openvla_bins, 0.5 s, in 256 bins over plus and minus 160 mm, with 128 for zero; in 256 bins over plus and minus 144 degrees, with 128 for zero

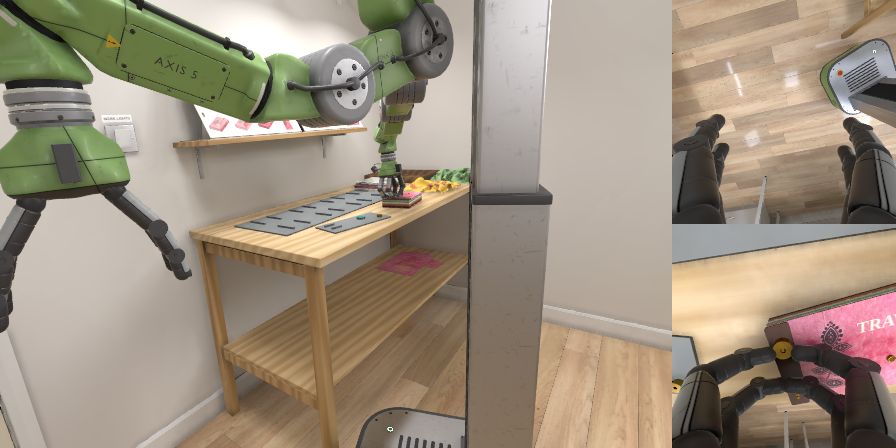R 229 -102 1452, 15 97 18, 70 -23 68, 13, tips 18 -15 130, 18 15 131, -18 5 129, -18 -5 129. L -233 59 354, 7 96 25, 79 -21 57, 126, tips 18 74 147, 18 -74 147, -18 -74 147, -18 74 147. Base. Camera 324, -7 -96 -25

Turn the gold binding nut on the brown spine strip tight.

125 129 126 129 138 131 0 128 128 128 128 128 129 128 128 128 128 128 128 128 128 128 128 128 128 255 128 128 128 128 128 128 128 128 128 128 128 128 128 128 128
